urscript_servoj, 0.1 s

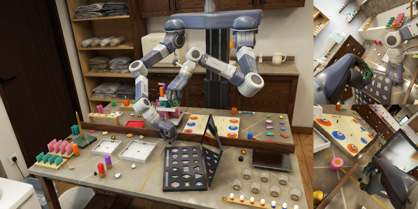R joints 26 63 -98 52 116 -66 -96, 487 -71 37, -2 4 -100, -34 94 5, 26, tips 15 27 124, 24 68 125, 6 68 125, -10 40 66, -21 39 60. L joints 17 59 -62 98 32 -89 39, 522 0 273, 4 -1 -100, -94 34 -5, 17, tips 15 -29 124, 24 -61 125, 6 -61 125, -10 -43 56, -22 -42 51. Torso joints 715. Base. Camera 1480 515 752, -77 -50 -40, -51 86 -9
servoj([0.4476, 1.0924, -1.7126, 0.9011, 2.0163, -1.1439, -1.6828]) # right
rq_move(186) # right
set_thumb([0.015, 0.027, 0.124]) # right
set_index([0.024, 0.068, 0.125]) # right
set_middle([0.006, 0.068, 0.125]) # right
set_ring([-0.010, 0.040, 0.066]) # right
set_little([-0.021, 0.039, 0.060]) # right
servoj([0.2906, 1.0379, -1.0789, 1.7147, 0.5610, -1.5470, 0.6819]) # left
rq_move(210) # left
set_thumb([0.015, -0.029, 0.124]) # left
set_index([0.024, -0.061, 0.125]) # left
set_middle([0.006, -0.061, 0.125]) # left
set_ring([-0.010, -0.043, 0.056]) # left
set_little([-0.022, -0.042, 0.051]) # left
set_torso([0.715])
set_base([0.000, 0.000, 0.0000])

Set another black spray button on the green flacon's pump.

servoj([0.4399, 1.0726, -1.7082, 0.8732, 2.0109, -1.1419, -1.7062]) # right
rq_move(195) # right
set_thumb([0.015, 0.030, 0.124]) # right
set_index([0.024, 0.064, 0.125]) # right
set_middle([0.006, 0.065, 0.125]) # right
rq_move(249) # left
set_thumb([0.016, -0.045, 0.120]) # left
set_index([0.022, -0.052, 0.122]) # left
set_middle([0.006, -0.055, 0.123]) # left
set_little([-0.022, -0.042, 0.050]) # left
